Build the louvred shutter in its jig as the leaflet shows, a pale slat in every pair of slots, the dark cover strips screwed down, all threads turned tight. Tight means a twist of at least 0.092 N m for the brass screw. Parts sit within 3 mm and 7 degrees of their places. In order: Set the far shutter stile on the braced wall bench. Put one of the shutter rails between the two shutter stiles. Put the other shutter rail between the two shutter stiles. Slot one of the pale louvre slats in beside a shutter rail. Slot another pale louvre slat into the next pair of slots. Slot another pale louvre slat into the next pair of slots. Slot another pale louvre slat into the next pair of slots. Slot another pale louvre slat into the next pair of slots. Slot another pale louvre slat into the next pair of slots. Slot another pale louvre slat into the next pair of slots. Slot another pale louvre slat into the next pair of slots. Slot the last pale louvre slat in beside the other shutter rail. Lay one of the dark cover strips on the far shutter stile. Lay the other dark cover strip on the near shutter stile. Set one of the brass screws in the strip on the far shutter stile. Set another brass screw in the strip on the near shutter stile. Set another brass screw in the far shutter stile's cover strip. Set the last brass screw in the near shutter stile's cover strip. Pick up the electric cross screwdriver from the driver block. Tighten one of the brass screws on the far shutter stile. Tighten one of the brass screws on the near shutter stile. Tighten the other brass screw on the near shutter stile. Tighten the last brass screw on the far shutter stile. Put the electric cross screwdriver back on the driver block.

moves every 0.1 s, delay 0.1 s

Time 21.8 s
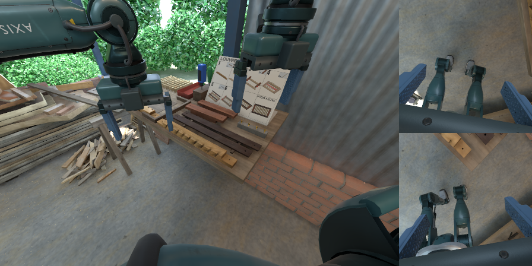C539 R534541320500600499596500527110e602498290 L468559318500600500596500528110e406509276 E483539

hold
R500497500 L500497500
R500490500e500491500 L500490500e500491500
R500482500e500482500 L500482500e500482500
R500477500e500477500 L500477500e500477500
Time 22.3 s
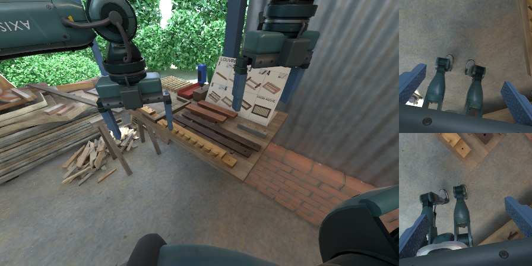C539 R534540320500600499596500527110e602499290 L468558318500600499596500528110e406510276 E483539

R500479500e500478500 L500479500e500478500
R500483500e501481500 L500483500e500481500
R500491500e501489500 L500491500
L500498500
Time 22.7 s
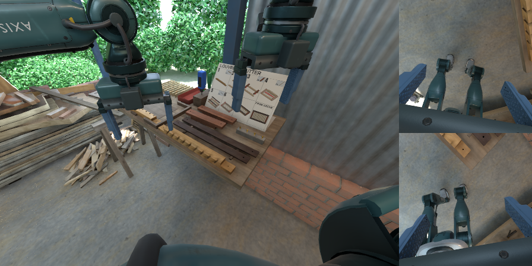C539 R534541320500600500596501527110e602499290 L468559318500600500596500527110e406510276 E483539

hold
R500500500
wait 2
B501501499
B504503498
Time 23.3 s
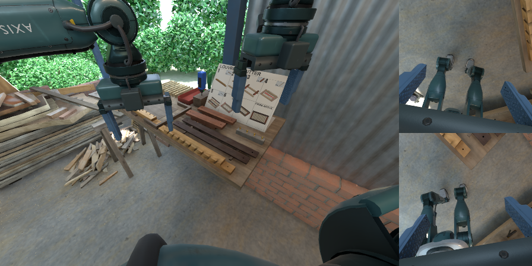C539 R534541320500600499596500527110e602498290 L468559318500600499596500528110e406509276 E483539

B507506496
B510508495
B512511493
B515513492
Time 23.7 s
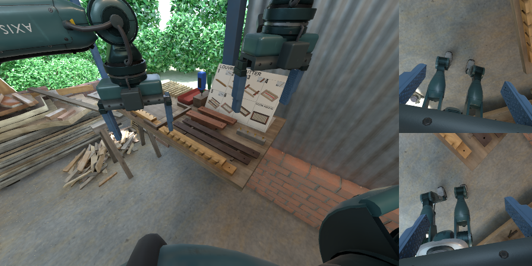C539 R534541320500600499596500527110e602498290 L468559318500600500596500528110e406509276 E483539

B518516490
B521518488
B524520487
B527522486
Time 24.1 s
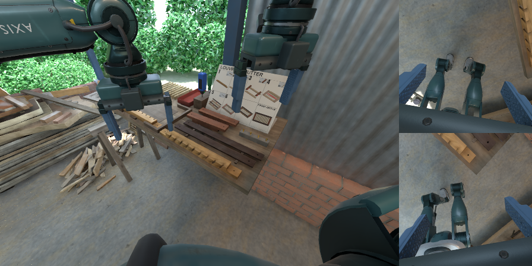C539 R534541320500600499596501527110e602498290 L468559318500600500596500528110e406509276 E483539

B529524484
B531526482
B533528482
B536530481
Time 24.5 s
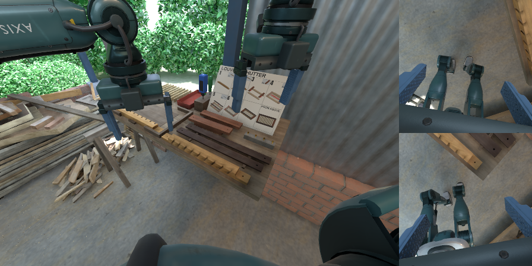C539 R534541320500600499596501527110e602498290 L468559318500600500596500528110e406509276 E483539

B538532479
B540533478
B541535478
B543536477
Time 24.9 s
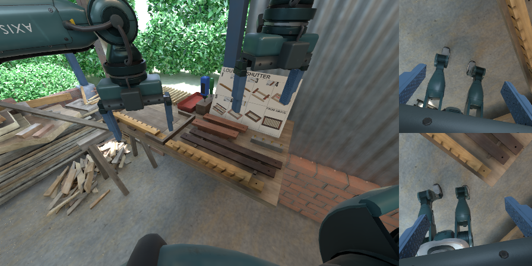C539 R534541320500600499596501527110e602498290 L468559318500600500596500528110e406509276 E483539

B544537476
B546537475
B546538474
B548539474
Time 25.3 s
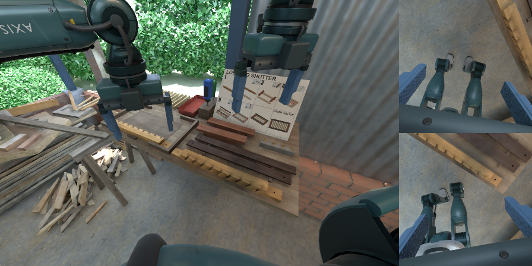C539 R534541320500600499596500527110e602498290 L468559318500600500596500528110e406509276 E483539

B548540474
B549541473
B549541473
B550541473
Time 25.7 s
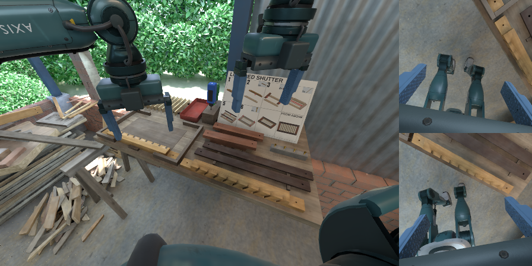C539 R534541320500600499596500527110e602498290 L468559318500600499596500528110e406509276 E483539

B550541473
B550541473
B549540473
B548540473
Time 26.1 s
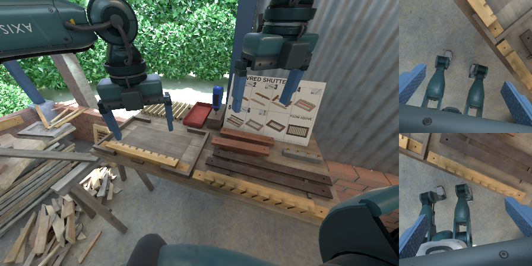C539 R534541320500600499596500527110e602498290 L468559318500600499596500528110e406509276 E483539

B548540474
B547539475
B545538475
B544537475
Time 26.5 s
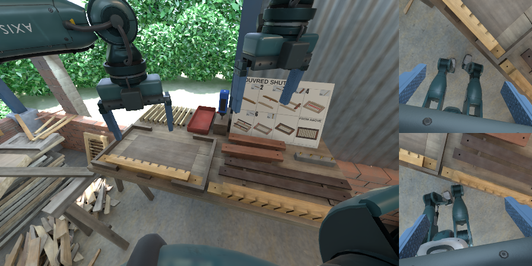C539 R534541320500600499596500527110e602498290 L468559318500600499596500528110e406509276 E483539

B543535477
B542534478
B540533478
B538532479
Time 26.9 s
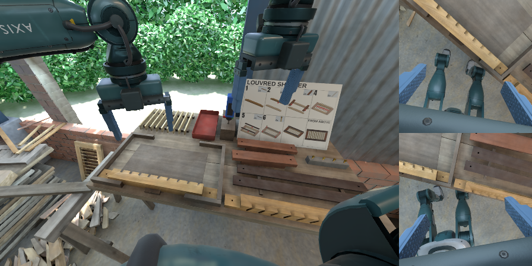C539 R534541320500600499596500527110e602498290 L468559318500600499596500528110e406509276 E483539

B535530480
B533528482
B531526483
B529524484
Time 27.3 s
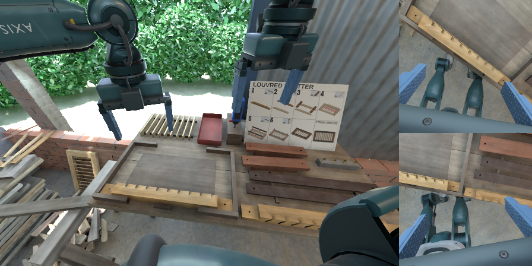C539 R534541320500600499596500527110e602498290 L468559318500600499596500528110e406509276 E483539

B526522485
B524520487
B521518489
B518516490
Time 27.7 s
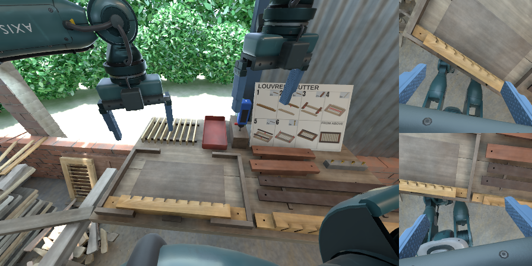C539 R534541320500600499596500527110e602498290 L468559318500600499596500528110e406509276 E483539

B515514491
B513511493
B510508495
B507505496
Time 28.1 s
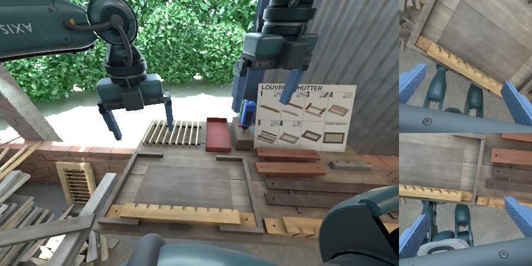C539 R534541320500600499596500527110e602498290 L468559318500600499596500528110e406509276 E483539

B504503498
hold
hold
hold
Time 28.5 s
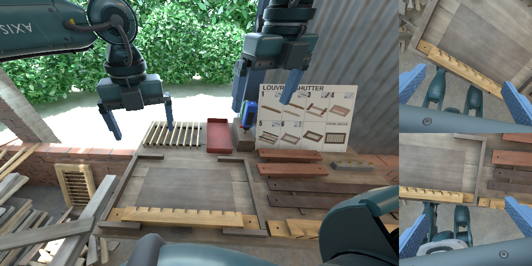C539 R534541320500600499596500527110e602498290 L468559318500600499596500528110e406509276 E483539

E501501
E511506
E527514
E536518
E529515
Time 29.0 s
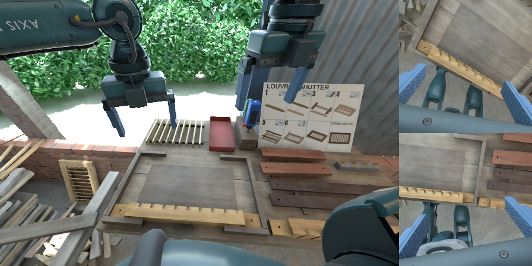C540 R538541318500600499597500524110e604497286 L471559320500600499597500524110e408509279 E486540

hold
hold
hold
hold
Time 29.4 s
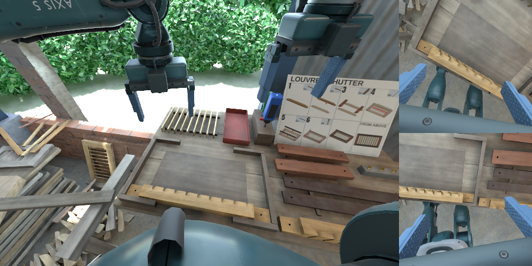C543 R546540315500600499599500514110e609496276 L480558323500600499599500514110e414507289 E491543

hold
hold
R503503498500502500460 L496501497500500500460
R507507495500506500460e509511500 L489503493500500500460
R518516489500514500460e520523495 L475506485500500500460
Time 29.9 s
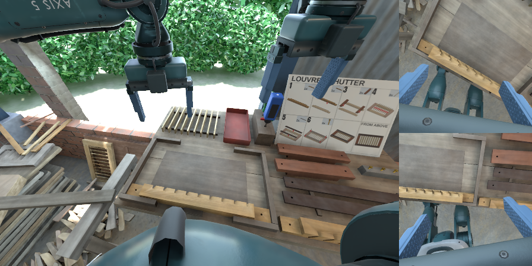C543 R547540314500600499599500512102e610497276 L480558322500600499599500514100e413507288 E491543

R528526483500522500466e529535489 L460509476500500500460
R537535478500528500500e535546481 L449512468500500500460
R541539474500532500500e536558476 L444513465500500500460
R543541473500534500500e533566470 L442514464499500500460
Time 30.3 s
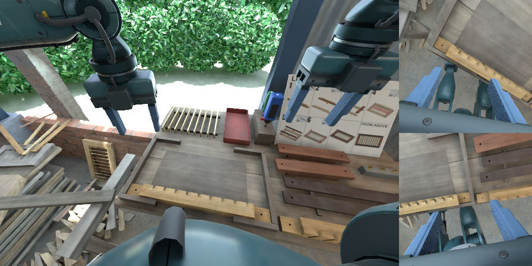C543 R559552307499600500598501479066e621510271 L463562311501600500599499514064e398510280 E491543

R543541473500534499500e527570465 L442515464499500501461
R544541473499534499500 L441515463
R544541473499533499500e510570450 L441514463
R544541473500533500500e501560438 L441514463
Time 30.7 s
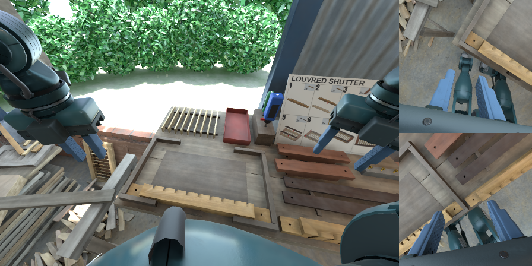C543 R577569295499600500577501436064e632539257 L438568297500600500599500514028e377518260 E491543

R543541473500534499500e495542428 L442514464
R543541472499534499500e488523422 L441514464
R544541472499534499500e482503420 L442514464
R544543473500533499500e478485422 L446514466
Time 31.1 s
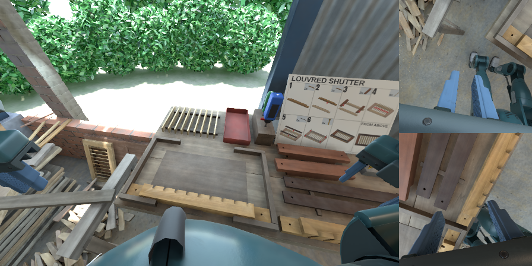C543 R596589282499600500532500405064e628559219 L412574280500600500599500514020e365536224 E491543

R544545474500533499500e477471434 L452512470499500500500
R542548476500530499500e479471452 L466508479
R536548479500526499500e482487468 L481505488
R525535486500518499500 L492502496
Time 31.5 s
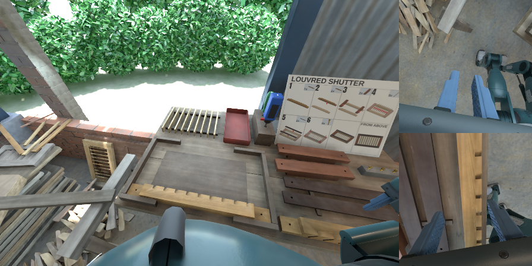C543 R611605273499600499493499400064e621550201 L398578272501600500599499514020e367545208 E491543

R514517493500510499500
R505505497
R501501499
hold
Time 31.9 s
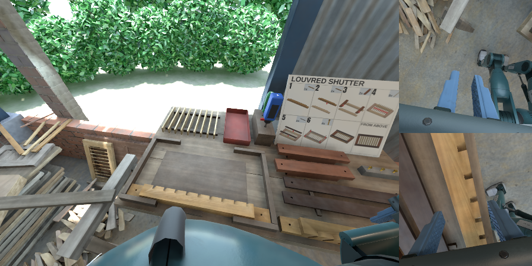C543 R616613270500600499480499402064e618550196 L397578271500600499599500514020e368546206 E491543

hold
R499506500
R499513500
R499517500e503496504
R498518501e506489506
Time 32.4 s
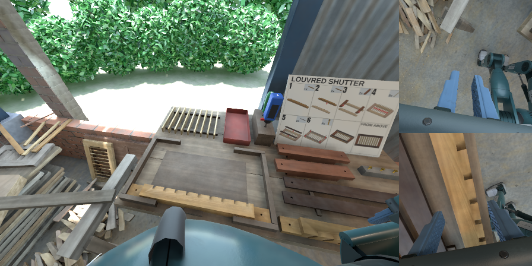C543 R616615270500600499480499402064e618550196 L397578271500600499599500514020e367546206 E491543

R499517500
R500514500500500500460
R500508500500500500460
R500503500500500500460
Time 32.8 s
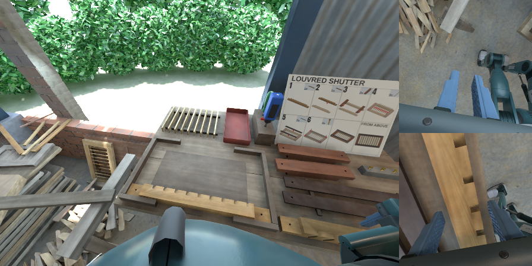C543 R615622270500600499480499402062e620547198 L397578271500600499599500514020e367546206 E491543

R500500500500500500460
R500500500500500500460
R500500500500500500490
R500499500500500500490
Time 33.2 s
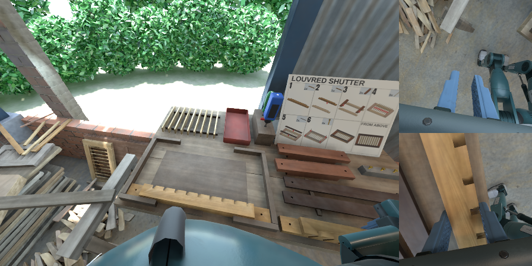C543 R615622270500600499480499402040e620547198 L397578271500600499599500514020e367546206 E491543

R500494500500500500490
R499486500
R498473501e497498495
R495465503
R484470512
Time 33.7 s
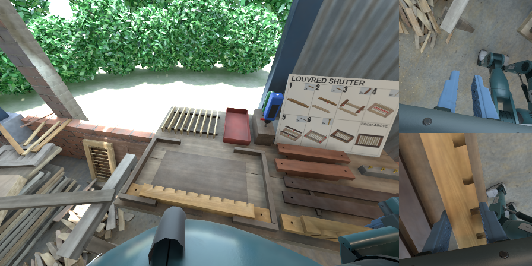C543 R615617270500600499480499402040e619547197 L397578271500600499599500514020e367546206 E491543

R472483521
R459493532e525503544
R450498538e528504562
R446499540e526502574
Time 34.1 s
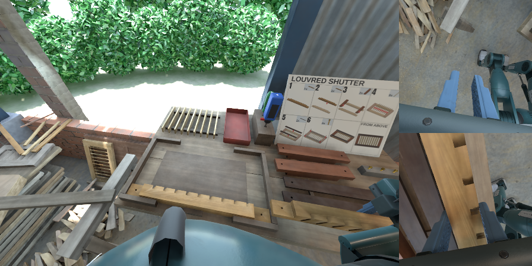C543 R605609278500600499480499402040e625546207 L397578271500600499599500514020e367546206 E491543

R445499540
R444499541501499501500
R444499541
R444499541
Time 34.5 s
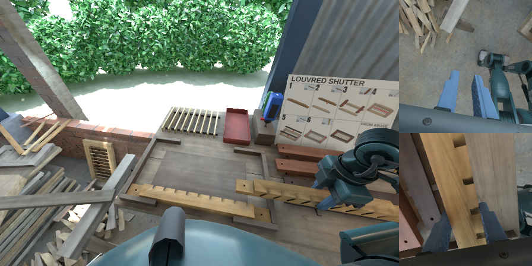C543 R583609294501600499480499402040e633544241 L397578271500600499599500514020e367546206 E491543

R444499541
R444499541
R444499540e460490571
R444499540e455490563
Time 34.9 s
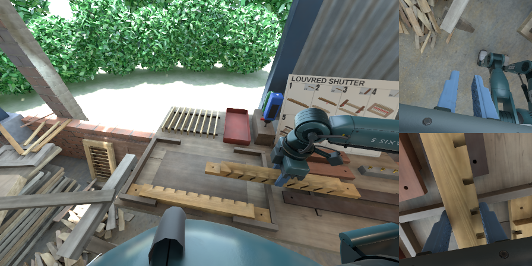C543 R560609311501600499480499402040e625539278 L397578271500600499599500514020e367546206 E491543

R444498541501500501500e452492555
R445498541e450495547
R445499541
R445499541
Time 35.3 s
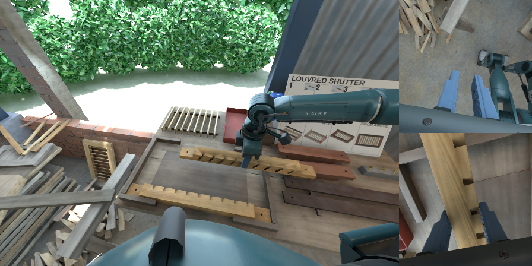C543 R538609328501600499480499402040e605536302 L397578271500600499599500514020e367546206 E491543

R445500540
R449509537
R456517533
R471515524
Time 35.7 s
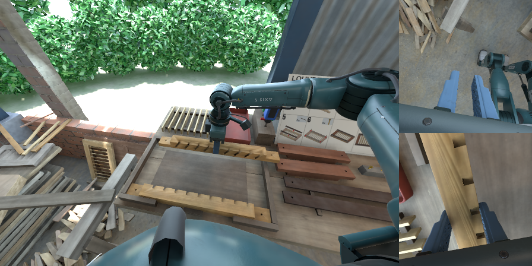C543 R516610344501600499480499402040e581538315 L397578271500600499599500514020e367546206 E491543

R485505514501500501500
R495499506
hold
R500499501
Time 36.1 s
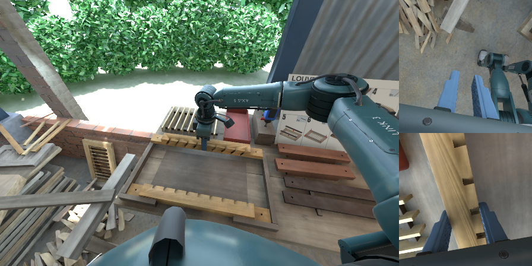C543 R507614350500600500480500402040e572541318 L397578271500600499599500514020e367546206 E491543

hold
hold
hold
R502501499500500501500
R504503499
